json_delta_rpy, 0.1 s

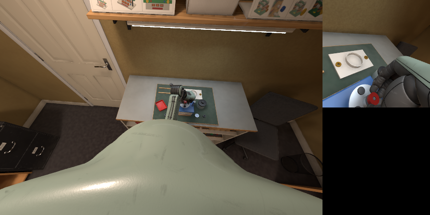R 579 -183 143, 0 1 -100, 41 -91 0, 24, tips 20 35 148, 30 77 150, 8 78 150, -14 51 67. Camera 94 2 915, 47 2 -88, 4 -100 0

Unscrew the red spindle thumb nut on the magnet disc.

{"arm": {"position": {"x": 0.1, "y": -0.3, "z": -0.1}, "rotation": {"roll": 0.0, "pitch": 0.1, "yaw": -8.5}, "grip": 0.20, "ring": {"ring_x": 0.0, "ring_y": -1.1, "ring_z": 6.2}}}
